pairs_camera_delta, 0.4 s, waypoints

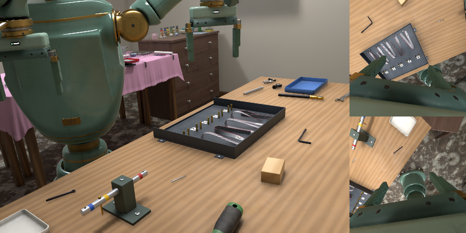R -316 -54 677, 7 94 34, -98 12 -14, 110. L 102 -163 811, 6 94 33, -98 12 -15, 110. Camera 379, -7 -94 -34

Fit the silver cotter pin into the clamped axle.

R: position x=+0 y=-1 z=+0 | L: position x=+32 y=+20 z=+26 rotation rx=-4.2 ry=-4.9 rz=+5.5
